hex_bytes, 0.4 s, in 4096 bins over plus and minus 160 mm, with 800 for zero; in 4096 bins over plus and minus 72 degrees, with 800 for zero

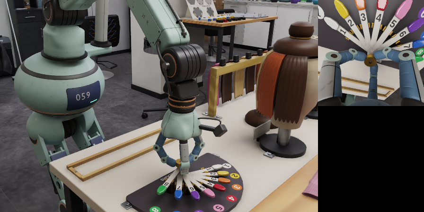R 52 409 650, 1 100 1, -83 1 -56, 20, tips 0 -20 133, 18 5 134, -9 13 130. Base. Camera 448, 0 36 93, 100 -1 0

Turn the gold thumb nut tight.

805803805802802D0DFAE8008008007FB85A8157EC7D87FB800800800
